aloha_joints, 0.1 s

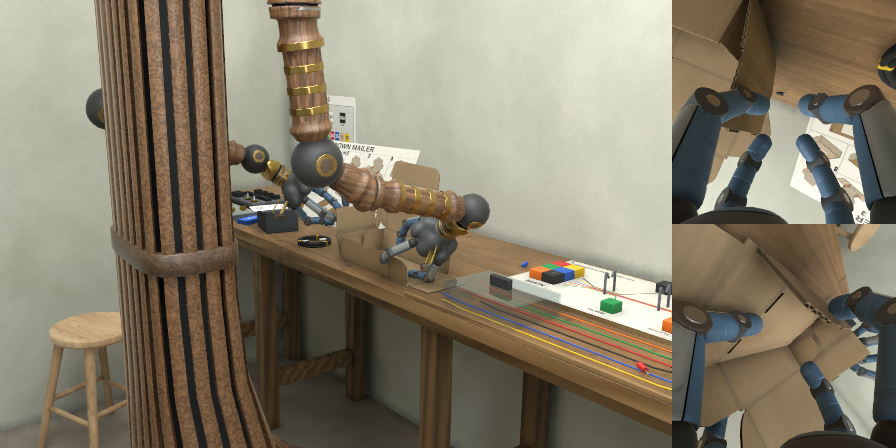R joints 45 0 -37 76 53 -90 -105, 491 -63 51, -5 81 -58, 1 58 81, 66, tips 0 -43 177, 70 3 178, 0 42 179, -100 -5 178. L joints -32 -41 20 112 34 -20 -40, 457 234 123, 76 -30 -58, -42 46 -78, 50, tips 0 35 178, 34 0 179, 0 -35 179, -35 0 179. Torso joints 628. Base. Camera -650 -1582 594, 51 83 -23, 85 -52 -1
[-0.567, -0.713, 0.353, 1.958, 0.585, -0.354, -0.694, 0.25, 0.000, 0.035, 0.178, 0.034, 0.000, 0.179, 0.000, -0.035, 0.179, -0.035, 0.000, 0.179, 0.777, -0.003, -0.651, 1.319, 0.927, -1.574, -1.836, 0.34, 0.000, -0.043, 0.177, 0.070, 0.003, 0.178, 0.000, 0.042, 0.179, -0.100, -0.005, 0.178, 0.628, 0.000, 0.000, 0.000]

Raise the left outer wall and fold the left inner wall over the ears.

[-0.750, -0.694, 0.494, 1.969, 0.741, -0.546, -0.704, 0.25, 0.000, 0.034, 0.179, 0.035, -0.001, 0.179, 0.000, -0.035, 0.179, -0.035, 0.000, 0.179, 0.772, 0.008, -0.656, 1.288, 0.944, -1.560, -1.844, 0.46, 0.000, -0.067, 0.182, 0.063, 0.003, 0.177, 0.000, 0.042, 0.179, -0.100, -0.005, 0.178, 0.628, 0.000, 0.000, 0.000]
